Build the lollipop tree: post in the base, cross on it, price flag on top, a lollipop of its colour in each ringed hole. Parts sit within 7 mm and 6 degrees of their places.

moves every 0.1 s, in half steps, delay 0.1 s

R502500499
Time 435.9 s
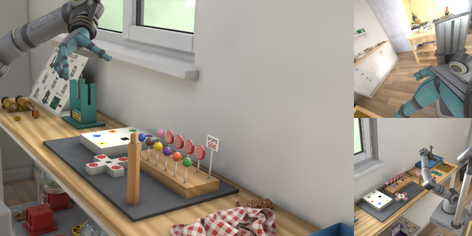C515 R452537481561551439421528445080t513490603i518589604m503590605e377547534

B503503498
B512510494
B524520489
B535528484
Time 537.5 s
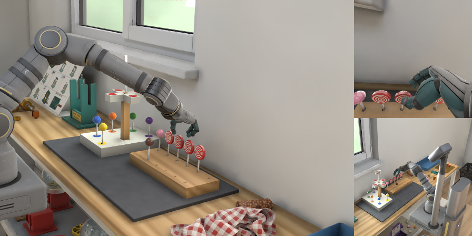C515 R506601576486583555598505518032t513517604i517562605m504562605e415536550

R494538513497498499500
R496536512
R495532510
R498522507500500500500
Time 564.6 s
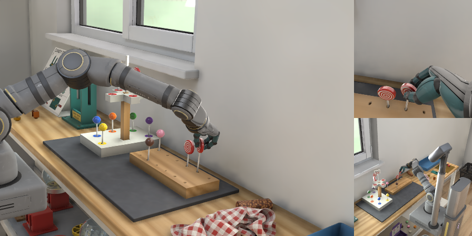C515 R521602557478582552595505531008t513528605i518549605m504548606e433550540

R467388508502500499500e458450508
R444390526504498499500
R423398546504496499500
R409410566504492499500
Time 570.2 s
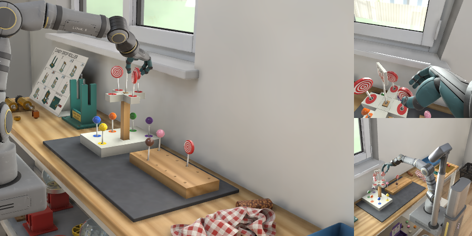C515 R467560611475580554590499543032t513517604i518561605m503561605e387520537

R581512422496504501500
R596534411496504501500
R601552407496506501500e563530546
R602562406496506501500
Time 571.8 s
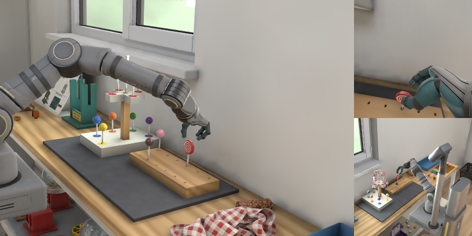C515 R514600565478583551595506532032t513517604i518562605m503561605e426543546

hold
R500500500
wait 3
R498500501
hold
hold
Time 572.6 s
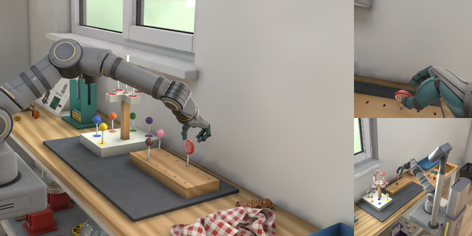C515 R515601564478583551595506531032t513517604i518562605m503561605e426544546

hold
R500498500
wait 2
R498512505
R497526510
R494534513499498498500
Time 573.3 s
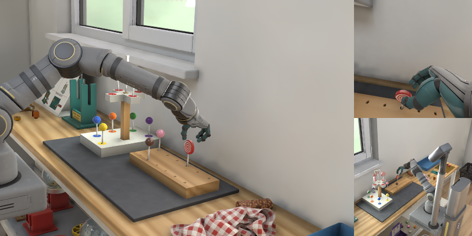C515 R514602565478583551595506531032t513517604i518562605m503561605e426544546

R494536513
R494534513
R495530510
R498522505
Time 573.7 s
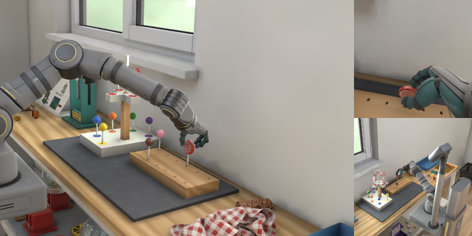C515 R513607567478584550595505532032t513517604i518562605m503561605e426544547

hold
hold
R500500500t500503500i500497500m500497500
Rt500505500i500495500m500495500
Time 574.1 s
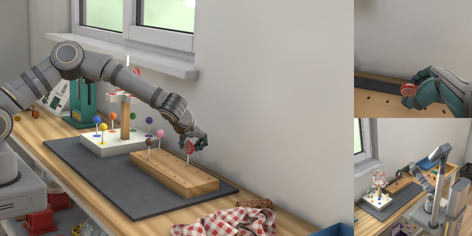C515 R513609567478584550595505532032t513517604i518561605m503561605e427545547

Ri500495500m500495500
Rt500504500i500495500m500495500
Rt500504500i500495500m500495500
Ri500495500m500495500
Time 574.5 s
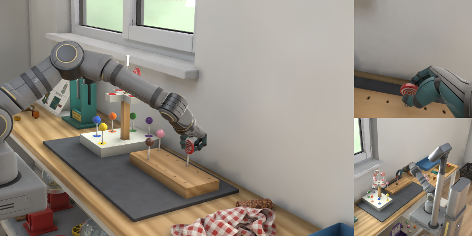C515 R513609567478584550595505532021t513522604i518556605m503555605e427545547

Rt500503500i500495500m500495500
Rt500504500i500495500m500495500
Ri500494500m500495500
Rt500504500i500494500m500495500
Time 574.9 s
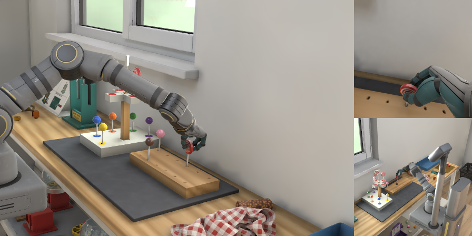C515 R513609567478584550595505532011t513526604i518550606m503549606e427545547

Rt499500500i500494500m500494500
Rt500503499i500498499m500499499
R500496500
R501478502
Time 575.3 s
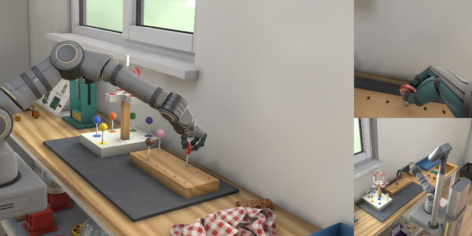C515 R513609567478584550595505532008t513525605i518546606m503546606e427545547

R501456502
R493432505
R482418509e467466503
R458404519500502500500
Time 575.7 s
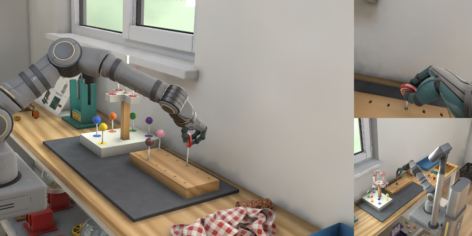C515 R513602568478584550595505532008t513526604i518547605m503548605e425543547

R434398530502504499500
R413396542502510499500
R400400548502516499500
R392406555501522497500e359420463
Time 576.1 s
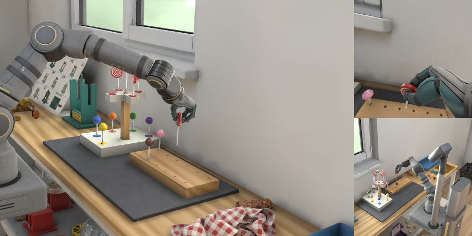C515 R502586573481584551596504529008t513526604i518547605m503548605e414533548

R392414555503526497500e364426429
R409432549504524499500e393442409
R427450541504520499500e433458394
R444466535503516501500e470474379
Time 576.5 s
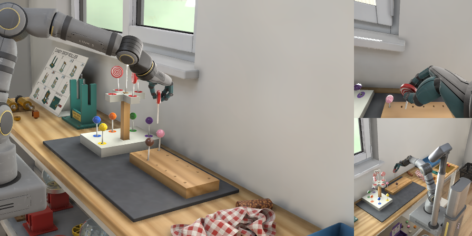C515 R487573581490583554599502515008t513526604i518547605m503548605e392521539

R451474535502514499500e496486374
R450470539502514499500e502496387
R437458550503518497500e492500412
R422446560502524495500e477500442
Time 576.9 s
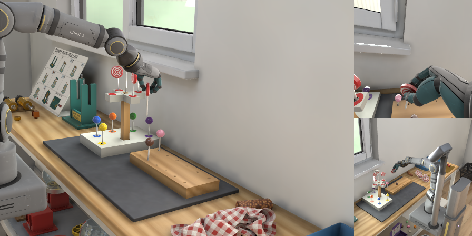C515 R478569587494583556600503507008t513526604i518547605m503548605e388517520

R407440572504530492500
R399438581504534492500
R394446591504534492500
R394452597504532494500
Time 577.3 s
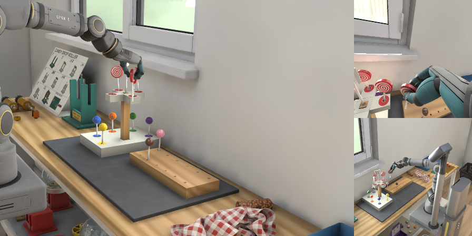C515 R464560599505582557600500491008t513526604i518547605m503548605e384517513

R401468597504528494500
R413484590503522497500
R436504570503516497500
R461520546502510499500
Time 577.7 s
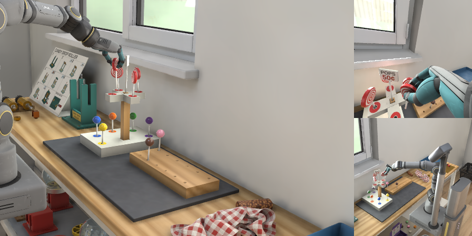C515 R449555613516581556597497477008t513526604i518547605m503548605e382517519

R480522522
hold
hold
hold
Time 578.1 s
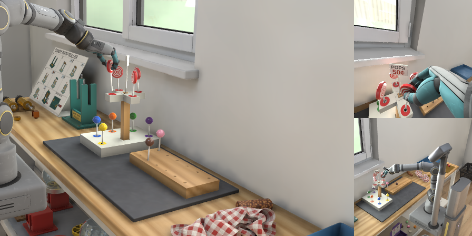C515 R445558618519580557596497473008t513526604i518547605m503548605e382517523

hold
hold
hold
R504500499
hold
R504500499500502500500
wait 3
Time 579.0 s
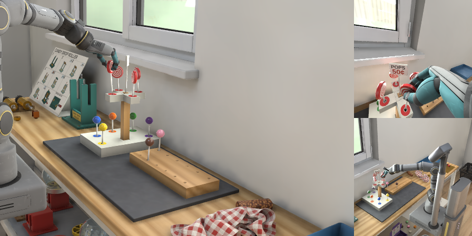C515 R445558618519580556596497473008t513526604i518547605m503548605e382517523

R504502499501500502500
R506506498
R508508497501500504500
R507512495501500504500
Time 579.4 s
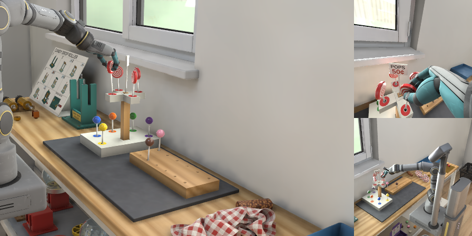C515 R445558618518580557596497473008t513526604i518547605m503548605e382517523

R506514498501500504500
R506520498
R504526501
R504532499
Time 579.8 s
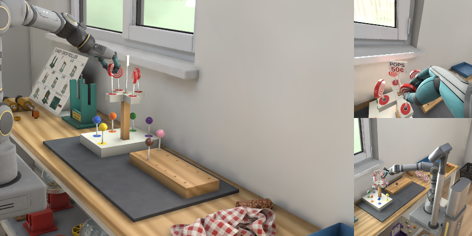C515 R446561617517580557596499473008t513526604i518547605m503548605e383517523

R502526499
hold
R502506499
hold
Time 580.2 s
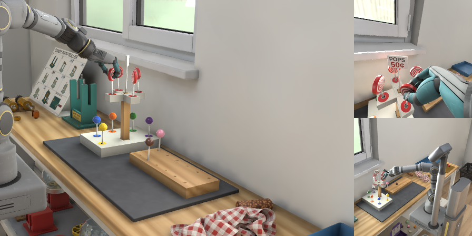C515 R446565617517580557596499473008t513526604i518547605m503548605e383517524

hold
hold
hold
hold
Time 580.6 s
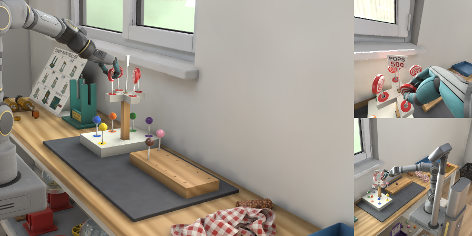C515 R446565617517580557596499473008t513526604i518547605m503548605e383517524

hold
hold
hold
hold
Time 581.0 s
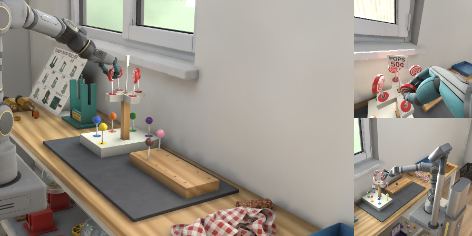C515 R446565617517580557596499473008t513526604i518547605m503548605e383517524

hold
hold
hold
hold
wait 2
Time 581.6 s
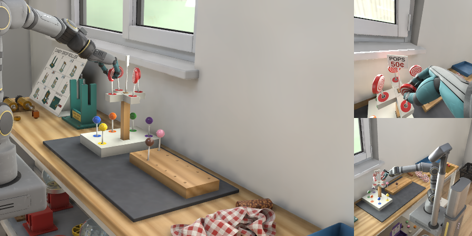C515 R446565617517580557596499473008t513526604i518547605m503548605e383517524

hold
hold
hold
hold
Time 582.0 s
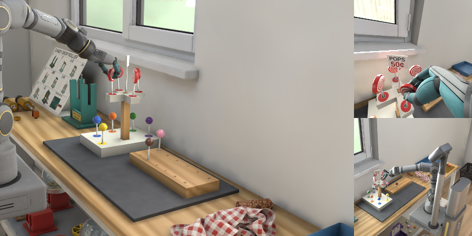C515 R446565617517580557596499473008t513526604i518547605m503548605e383517524

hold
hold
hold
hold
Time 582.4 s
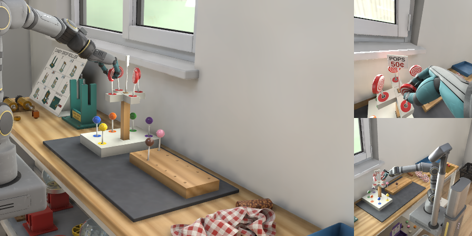C515 R446565617517580557596499473008t513526604i518547605m503548605e383517524

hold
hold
Rt501502500
Rt500501500i500499500m500499500
Rt500499500i500501500m500501500
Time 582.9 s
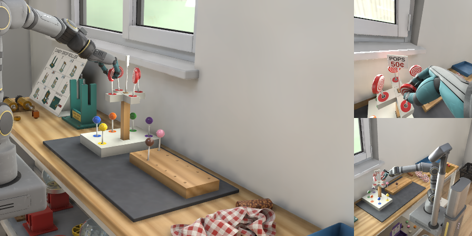C515 R446565617517580557596499473009t513526604i518547605m503548605e383517524

Rt500499500i500502500m500502500
Rt500498500i500502500m500503500
Rt500497500i500503500m500503500
Rt500493500i500509500m500509500
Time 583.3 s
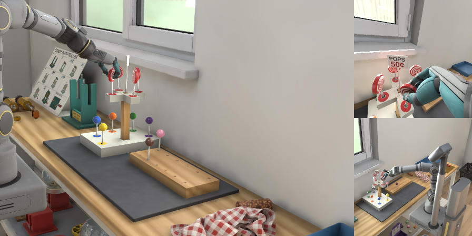C515 R446565617517580557596499473012t513525605i518549606m503549605e383517524

Ri500510500m500509500
Rt500497500
hold
hold
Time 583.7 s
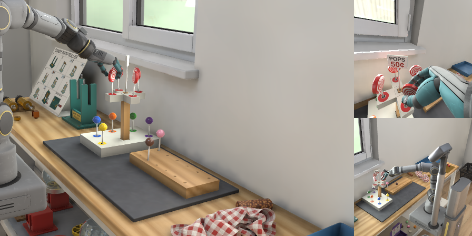C515 R446565617517580557596499473027t513519605i518558606m503558605e383517524

hold
R501496497
R499478492
R498456482t500498500i500502500m500502500
R494430472t500493500i500507500m500508500
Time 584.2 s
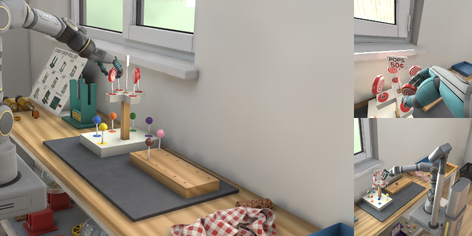C515 R446563617517580557596499473028t513519605i518559606m503559605e383517524

R490410465t500487500i500513500m500513500
R488392460t500483500i500516500m500516500
R485384459t500485500i500515500m500514500
R487394464
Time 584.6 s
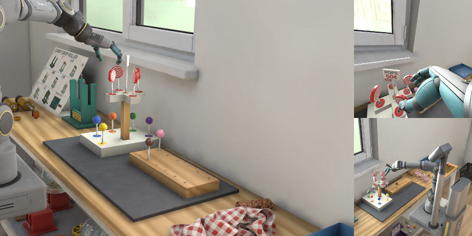C515 R444549611517580557596499473056t513505605i518574606m503574606e381517518

R490414472
R496446482
R499472490
hold
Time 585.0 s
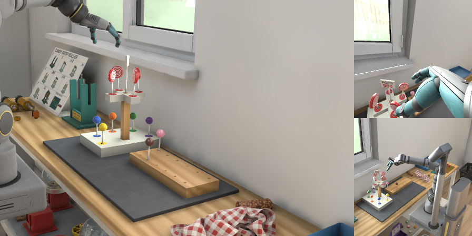C515 R442536607517580557596499473069t513498605i518581606m503580606e380517514

hold
hold
hold
hold
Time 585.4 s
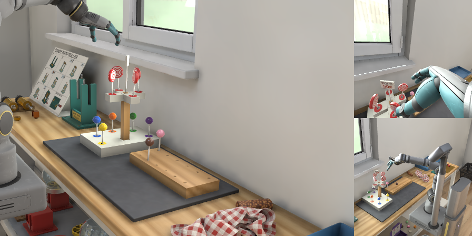C515 R442535607517580557596499473069t513498605i518581606m503580606e380517514

hold
hold
hold
hold
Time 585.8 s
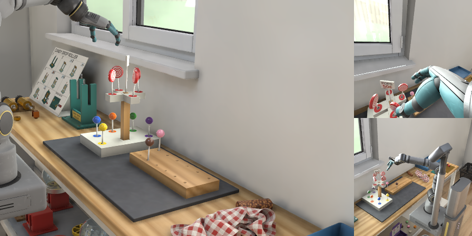C515 R442535607517580557596499473069t513498605i518581606m503580606e380517514

done
